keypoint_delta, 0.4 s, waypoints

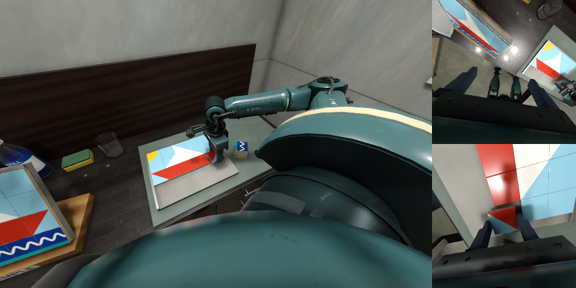R -2 445 374, 0 100 2, -45 -1 89, 54. L -391 125 142, 0 100 -1, 71 0 71, 110. Base. Head -45 46. Camera 500, 0 72 69, 100 0 0

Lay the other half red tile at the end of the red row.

R498513499496500508505500491 L500500500 B500500500
